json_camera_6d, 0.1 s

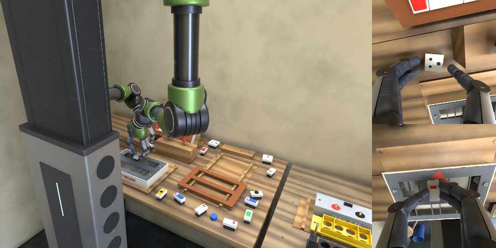R -205 129 1161, -3 91 42, 88 23 -43, 17, tips 0 -17 145, 12 17 146, -12 17 146. L -190 70 1312, 8 86 51, 70 32 -64, 54, tips 0 36 146, 12 -35 147, -12 -35 147. Base. Camera 676, 3 -91 -41
{"right": {"position": [-0.205, 0.129, 1.161], "rotation": [0.483, -0.355, 0.801, 0.875, 0.228, -0.427], "gripper": 0.017, "thumb": [0.000, -0.017, 0.145], "index": [0.012, 0.017, 0.146], "middle": [-0.012, 0.017, 0.146]}, "left": {"position": [-0.190, 0.070, 1.312], "rotation": [0.706, -0.409, 0.577, 0.704, 0.317, -0.636], "gripper": 0.054, "thumb": [0.000, 0.036, 0.146], "index": [0.012, -0.035, 0.147], "middle": [-0.012, -0.035, 0.147]}, "base": [0.000, 0.000, 0.000]}

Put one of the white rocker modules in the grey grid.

{"right": {"position": [-0.204, 0.131, 1.162], "rotation": [0.483, -0.354, 0.801, 0.875, 0.228, -0.427], "gripper": 0.002, "thumb": [0.000, -0.007, 0.142], "index": [0.012, 0.008, 0.143], "middle": [-0.012, 0.008, 0.143]}, "left": {"position": [-0.191, 0.073, 1.313], "rotation": [0.703, -0.410, 0.580, 0.707, 0.316, -0.633], "gripper": 0.053, "thumb": [0.000, 0.036, 0.145], "index": [0.012, -0.035, 0.147], "middle": [-0.012, -0.034, 0.147]}, "base": [0.000, 0.000, 0.000]}
